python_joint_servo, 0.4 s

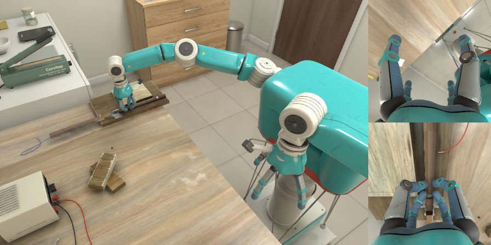R joints 100 68 -119 38 -51 83 117, 551 -594 39, -7 0 -100, 70 71 -5, 18, tips 0 -14 121, 17 0 124, 0 17 123, -17 0 122. L joints 124 58 -76 99 -57 100 -19, 419 149 255, 0 1 -100, 0 -100 -1, 126, tips 0 73 123, 73 0 123, 0 -73 123, -73 0 123. Torso joints 246. Camera 805 364 797, -37 -64 -67, -86 51 -1
right.servo_j([1.747, 1.186, -2.082, 0.658, -0.896, 1.450, 2.045])
right.gripper.move(0.018)
right.move_thumb(0.000, -0.014, 0.121)
right.move_index(0.017, 0.000, 0.124)
right.move_middle(0.000, 0.017, 0.123)
right.move_ring(-0.017, 0.000, 0.122)
left.servo_j([2.172, 1.019, -1.333, 1.730, -0.998, 1.748, -0.331])
left.gripper.move(0.126)
left.move_thumb(0.000, 0.073, 0.123)
left.move_index(0.073, 0.000, 0.123)
left.move_middle(0.000, -0.073, 0.123)
left.move_ring(-0.073, 0.000, 0.123)
torso.move(0.246)

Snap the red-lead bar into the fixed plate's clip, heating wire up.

right.servo_j([1.734, 1.164, -2.067, 0.609, -0.885, 1.443, 2.027])
right.gripper.move(0.003)
right.move_thumb(0.000, 0.011, 0.103)
right.move_index(-0.021, 0.000, 0.091)
right.move_middle(0.000, -0.020, 0.093)
right.move_ring(0.017, 0.000, 0.093)
